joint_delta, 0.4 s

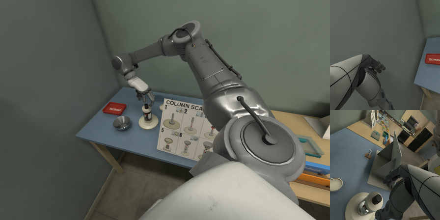R joints 97 54 -110 72 -58 104 11, 583 -286 197, 0 -1 -100, -95 -30 0, 71, tips 11 7 134, 26 95 136, 7 95 135, -11 44 71. L joints 89 64 -47 112 77 -99 65, 643 206 473, 0 0 -100, -100 0 0, 104, tips 9 10 133, 25 -112 135, 6 -113 135, -11 -113 131. Torso joints 761. Base. Head -39 44. Camera 120 -52 613, 55 -46 -70, -64 -77 0

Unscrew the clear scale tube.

R489493489499505478494499t500500500i500501500m500500500r500500500 L501500500499500500499500
